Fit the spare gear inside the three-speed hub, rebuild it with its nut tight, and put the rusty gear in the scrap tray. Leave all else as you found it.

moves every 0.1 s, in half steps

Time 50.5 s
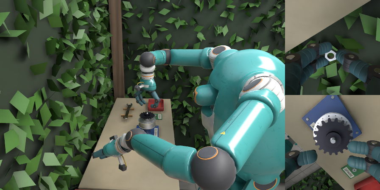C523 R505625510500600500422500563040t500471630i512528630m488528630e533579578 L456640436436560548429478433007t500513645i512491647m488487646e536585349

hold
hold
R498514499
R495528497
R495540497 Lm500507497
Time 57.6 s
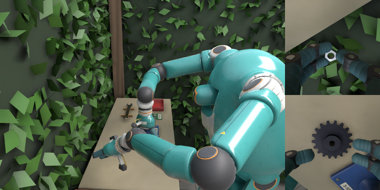C523 R501651475500600499422500563058t500464636i512539640m488539640e520591547 L456640436436560548429478433006t500513645i512491647m488488646e536585349

R501404503t500479510i500513506m500513506
R499402509502500501500i500512502m500512502
R501408517i500507501
R503432546
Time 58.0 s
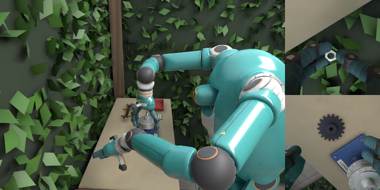C523 R502632476499600499422500563093t500443646i512553646m488553646e519579549 L456640436436560548429478433006t500513645i512491647m488488646e536585349

R504458575
R506482595
R506498597t500499500
R506504590
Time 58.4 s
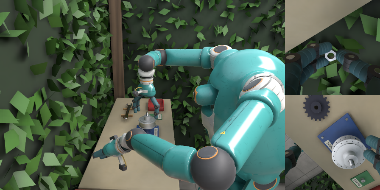C523 R503625495499600499422500563096t500443646i512557647m488556646e525576566 L457640436436560548429478433006t500513645i512491647m488488646e536585349

R504504582
R503504560
R502502536
R500500516
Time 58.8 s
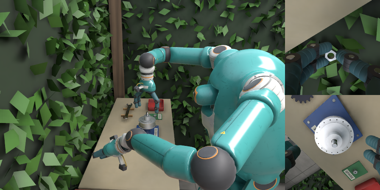C523 R504625509499600499422500563097t500442646i512557647m488556646e533575578 L457640436436560548429478433006t500513645i512491647m488488646e536585349

R500502504
hold
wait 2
Rt500497501i500503501m500503501
Rt500492501i500508501m500509501
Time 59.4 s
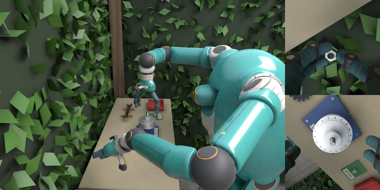C523 R504625509500600499422500563097t500442646i512557647m488556646e533575578 L457640436436560548429478433006t500513645i512491647m488488646e536585349

Rt500487500i500513500m500514500
Rt500487500i500514500m500514500
Ri500510499
Rt500495499m500505500
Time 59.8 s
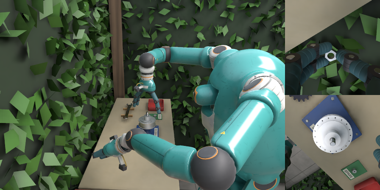C523 R504625509500600500422500563126t500427646i512573647m488573647e533575578 L457640436436560548429478433006t500513645i512491647m488488646e536585349

hold
hold
R500512500t500503500i500496500m500496500
R500528500t500512500i500488500m500488500
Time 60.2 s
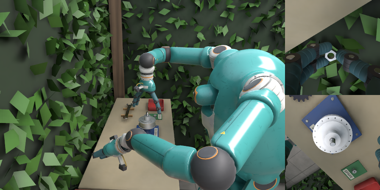C523 R504626509500600500422500563126t500426646i512573647m488573647e533576578 L457640436436560548429478433006t500513645i512491647m488488646e536585349

R500546500i500488500
R500556500t500510499i500489499m500490499
R501562498t500507499i500489499m500490499
R501562498t500506500i500488500m500489500
